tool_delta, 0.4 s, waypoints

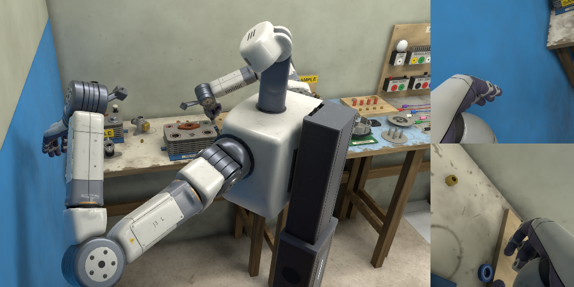R 25 847 1579, 35 93 3, -9 0 100, 20, tips 17 23 106, 17 72 108, 7 43 74, -10 40 66, -21 39 59. L -321 539 806, 0 100 0, 79 0 -61, 96, tips 15 12 123, 21 -106 124, 4 -106 125, -13 -107 122, -28 -104 102. Base. Camera 879, 2 52 86, 100 -3 0

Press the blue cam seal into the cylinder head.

R503500532499495500499t500500500i499499500m500500499r500501499l501500500 L500500500 B500500500
